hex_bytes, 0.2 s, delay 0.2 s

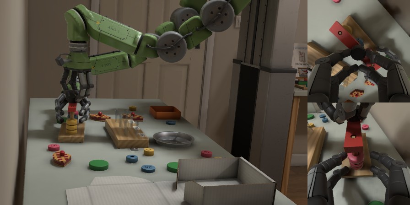R -261 369 1406, 10 53 -84, -99 0 -11, 47, tips 18 -32 147, 18 32 147, -18 34 147, -18 -31 146. L -236 289 1355, 0 100 0, -80 0 60, 26, tips 18 19 146, 18 -22 146, -18 -7 142, -18 7 142. Base. Camera 418, 1 21 98, 100 -7 0

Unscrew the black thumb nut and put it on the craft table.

8008008008008008009F18008008008008008008007F27FD8008008008138588088077FC2E4E8B8058118098007F08098007F180980080D803800800800
